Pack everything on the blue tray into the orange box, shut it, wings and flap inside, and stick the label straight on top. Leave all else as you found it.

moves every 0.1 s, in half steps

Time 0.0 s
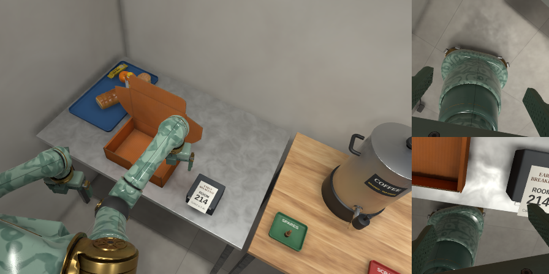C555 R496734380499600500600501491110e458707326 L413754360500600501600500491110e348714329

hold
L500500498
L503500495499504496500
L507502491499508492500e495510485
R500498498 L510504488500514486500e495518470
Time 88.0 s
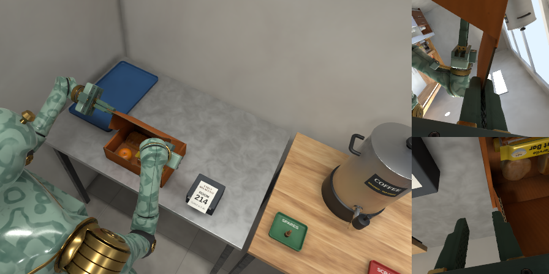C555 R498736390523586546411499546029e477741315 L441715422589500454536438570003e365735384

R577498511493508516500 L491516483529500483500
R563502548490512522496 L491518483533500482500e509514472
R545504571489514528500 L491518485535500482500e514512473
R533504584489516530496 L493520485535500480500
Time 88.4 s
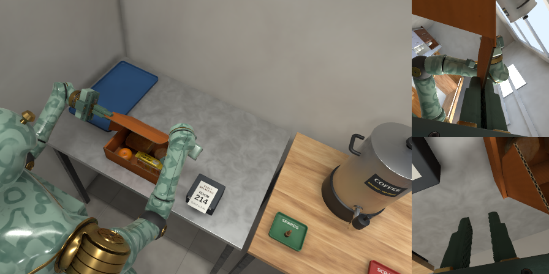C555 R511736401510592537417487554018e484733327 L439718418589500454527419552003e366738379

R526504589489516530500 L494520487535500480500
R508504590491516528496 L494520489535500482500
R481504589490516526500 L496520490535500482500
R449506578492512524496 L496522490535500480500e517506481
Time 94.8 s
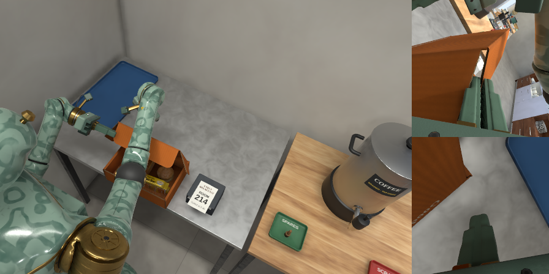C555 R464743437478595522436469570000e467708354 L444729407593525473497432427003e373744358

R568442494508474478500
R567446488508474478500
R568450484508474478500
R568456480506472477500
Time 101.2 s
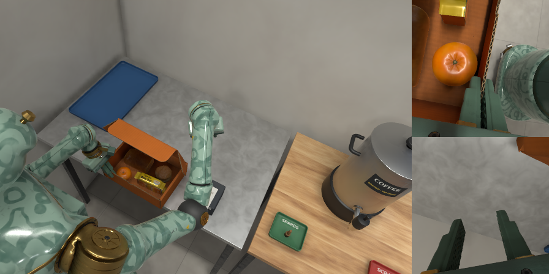C555 R526718405516592535402520491040e515712328 L439771388539590480451501413003e363745357

L498500514500500500500
L498500533
L497500543500498500500
L497500543
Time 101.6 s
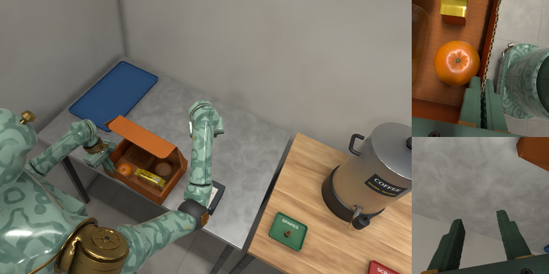C555 R526718404516592535402520491040e515712328 L438771394539590479451501413003e364744361

L497500541502494500500
L497500543e509494519
L498500545e512492520
L497500543500496502500e510492523
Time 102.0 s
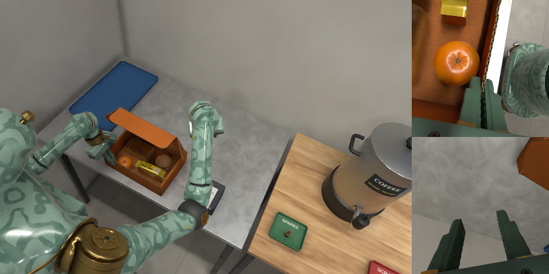C555 R526718404516592535402520491040e515712328 L438771403539590480452501412003e365743367

L496500537
L497500531
L499500518
L499500508
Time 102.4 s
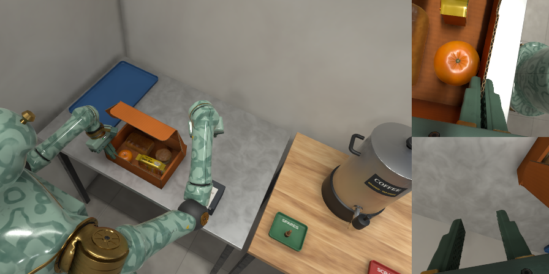C555 R526718405516592535402520491040e515712328 L437771409539590479453500412003e366741371

L498500502502498500500
hold
L500500500
L500500500502498500529
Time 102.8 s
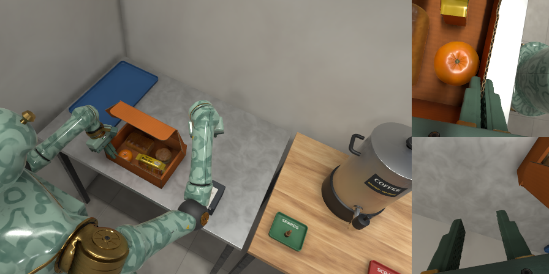C555 R526718404516592535402520491040e515712328 L437771409539590480453501412003e366741371

hold
hold
hold
R498498498 L500494498
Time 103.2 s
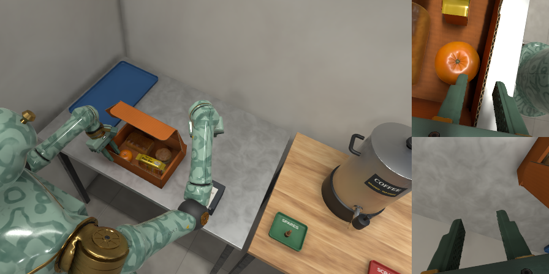C555 R526718405516592535402520491040e515712328 L437772410540590481454501411032e366741370

R493502495502498500500 L494476501
R488506490506496499500 L489454506500498500500
R481510485508496501500 L484438515503490495500e489494516
R477512484510496500500 L482430523504482489500e483496509
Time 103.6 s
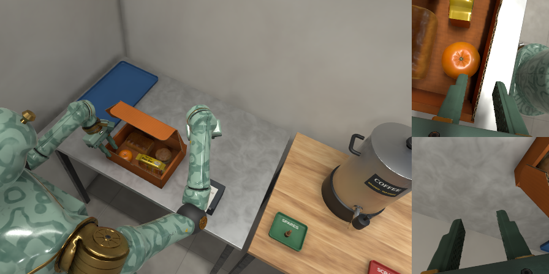C555 R524719403515591538403520490040e513715326 L435763411542589483457503410032e364740373

R474514480512494500500 L482440527506474487500e482502499
R470516477514492500500e467550471 L483452529507470484500e484506489
R467518475514492500500e455556473 L483460531507470483500e485508482
R467518475514492500500 L481462532507470483500e488508480
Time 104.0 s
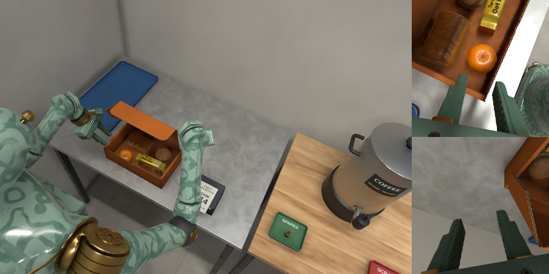C555 R518723398513586549403522487040e506726319 L431751418554584498478512403032e360741371

R467518475514492502500 L481462532507470484500e492508479
R467518475516492501500e442548470 L481460532507470484500e496508478
R467520475516494499500e426548474 L481460530507470484500
R468520479514494500500e419542480 L481460530507470483500
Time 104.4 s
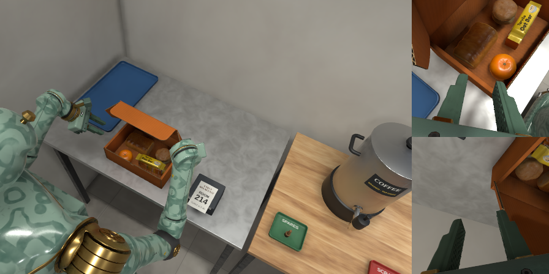C555 R511727392509580559404523484040e493737312 L427742424562577516502519402032e359743367

R472520489512494500500e413534489 L481462532509468482500
R475524498512494500500e410526497 L483466533509468484504
R481522507510496500500e429516502 L493474532507470484500
R486518515506498501500e456506504 L503488530507470484505
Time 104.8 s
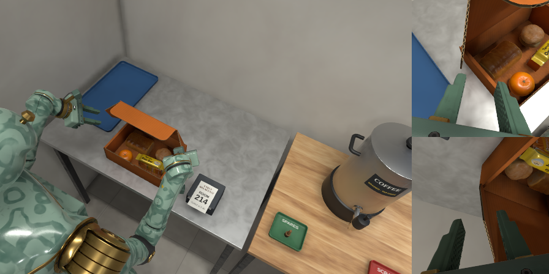C555 R505732391506574567404524482040e475742311 L423735431565567536528522407036e362744362

R493514516504498499500e474502504 L510500525507474484500
R496508511502498500500e483500505 L514506520506480489500
R497504505e492500503 L510506510503488493500
R498500502
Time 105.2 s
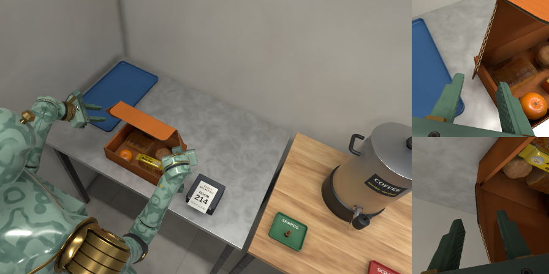C555 R504734394505573568405524481040e471742312 L426736436564560548544523413040e366745356

hold
L500500500
R500502502 L500502502
R502516514 L511510514503506504500
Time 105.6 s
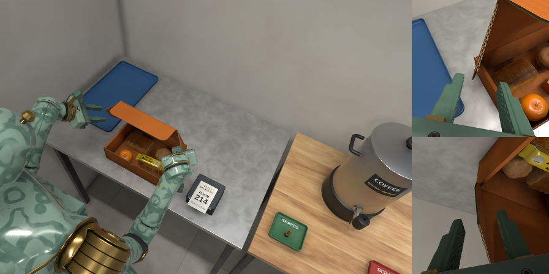C555 R504734394505573568405524482040e471742312 L426736436564559548544523413040e366745356

R505530528500498500497 L521520527503512506497
R505540538 L530528531503512504500
R505542542500498500497 L536532530500508502497
R504536534e490496510 L532528523500504500497
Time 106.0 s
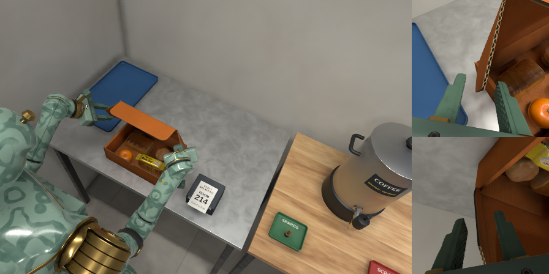C555 R505743402504573568405524480034e467741315 L432742443566561544536525410036e366744362

R503528526500500500497e495498505 L525520516502502500497
R500516514e494500503 L513512506500500500497
R499504504502500500497e496500499 L504504501500500500497
L500498500500500500497
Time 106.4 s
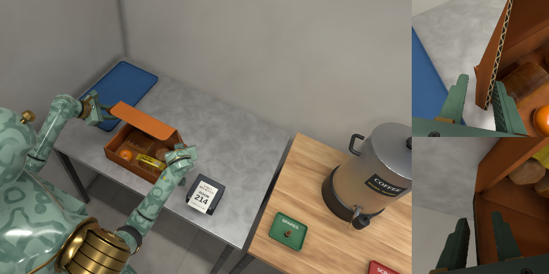C555 R505747406504573568405524480028e466741316 L436745445567561543535526410030e368743364

R500498498500502498497 L500498498500500500497
L500498498500500500497
R500500498500500500497 L500498500500500500497
L500500500500500500497
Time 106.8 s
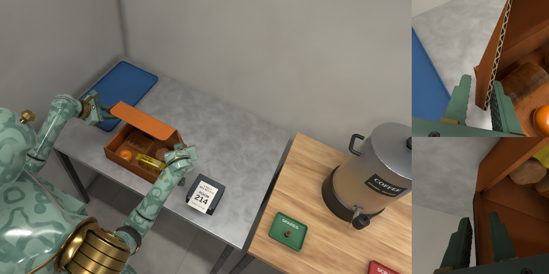C555 R505747405505573568405524480022e466741316 L435745445567561543535526410024e368743364

R500498498500500500497 L500500498500500500497
L498498498500498500497
R500500500500500500497 L498498500500498500497
R500500500 L500500500500500500497
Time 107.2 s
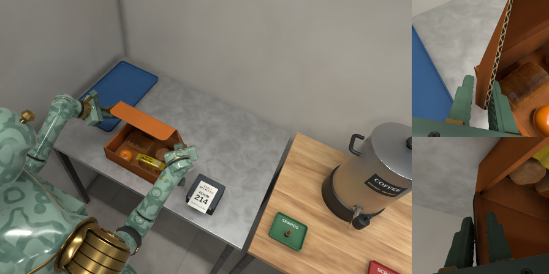C555 R505747405505573568405524480016e466741316 L435745445566561544536526410018e368743363

R500498500500500500497 L502500500500502500497
L500498500500500500497
R500500500500500500497 L498498498500500500497
L500500498500500500497
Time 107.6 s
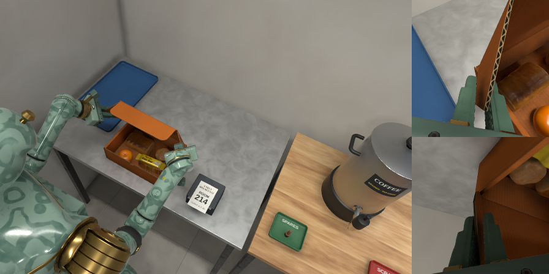C555 R505747405505573568405524480010e466741316 L435745445566561543536525410012e368743364

R498498498500500500497 L500500500500500500497
R498498498
R500500500500500500497 L500498500502500500497
hold
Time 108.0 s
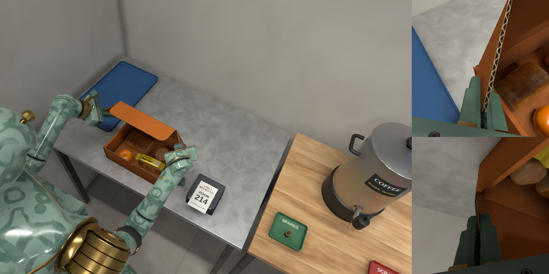C555 R505747405504573568405524480003e466741316 L435745445566561544536526410003e368743364

L500498498500500500500
R500498500e524504488
Re546508474
R500498498500500500507e552506471
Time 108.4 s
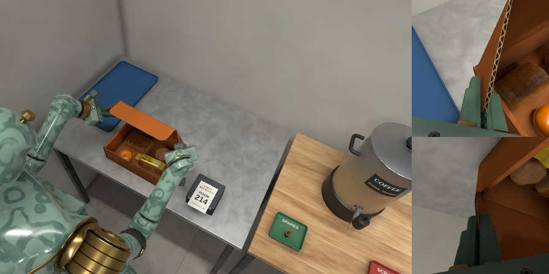C555 R505747406504573568405524480003e471742313 L435745445566561543536525410003e368743364

Re547500478 L502496500
R501492506491500506500e555490501 L505492505493498505500
R502486514482504511500e558476530 L508486511481494509500
R503484518478512514500 L512484512475488510500
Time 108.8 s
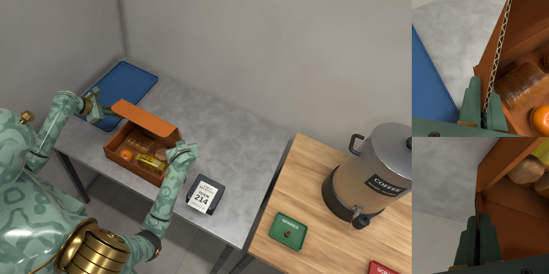C555 R506745407502578563404518481003e483740314 L436744446563566540537520409003e371741368

R501486516480518516500 L514484510477482510500
R496488513484524515500 L513486502481476507500
R492490512488528512500 L514490498485472505500
R489494508493532507500 L513492494490468502500
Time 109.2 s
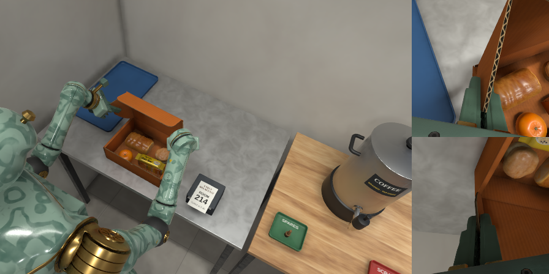C555 R505743410503586551400506497003e486734323 L439742448553576539552507415003e382737371

R485496505497534505500 L512494490494466499500
R482498503501532504500 L510496488496468499500
R483498505501532504500 L510498488498468498500e507502484
R482500503502534502500 L510500486499466496500e492506491
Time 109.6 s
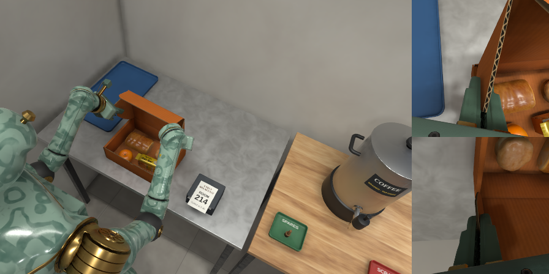C555 R502742411513587548403502523003e480734326 L442741446542577548572504431003e387737366

R480500501506534501500 L509500484503466495500e488508490
R480504500510532498500 L509502482507468493500e485510486
R479508498514530498500 L507506481509470492500e484512478
R479512494519526495500e444522469 L502510479514476487500e478516469
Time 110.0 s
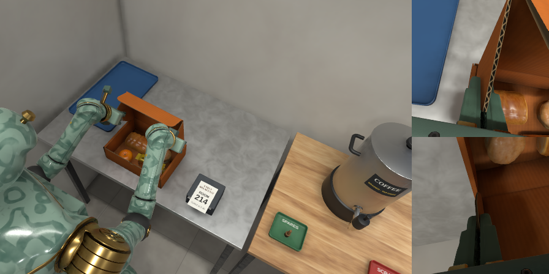C555 R498744411526583549412500547003e470737325 L444742443532572561588501452003e384739363

R480514487525522492500e455528451 L500514478518480485500e465522461
R483520483528512487500e476532431 L496518476524488486500
R484524480530504485500e489532415 L490522477528496485500
R486526478529500483500e488528411 L488526480530502485500
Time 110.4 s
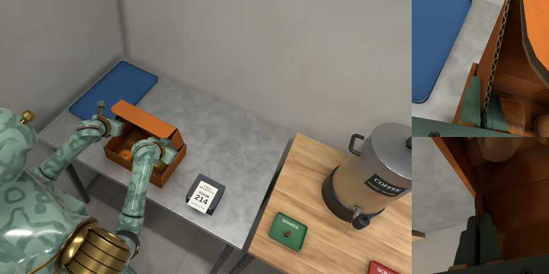C555 R495748408538569561417496556003e464743310 L443746438533555576592497462003e372744355

R488526480529498483500e495520414 L489526482530504487500
R491524483524494484500e501514425 L489522486527506491500
R493520485518492485500e502508441 L492520489522506496500
R494512491511494492500 L495512495512504500500
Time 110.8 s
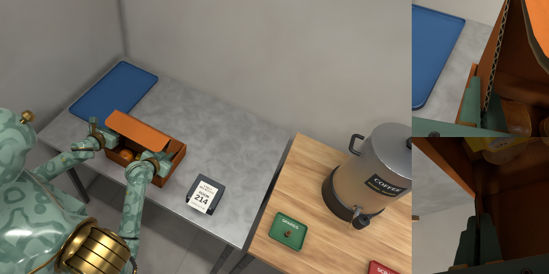C555 R493753404543551574415497552003e464746295 L441751435541535584590498457003e357746352

L498504498504502501500
L500500500
hold
R496500499498498500527
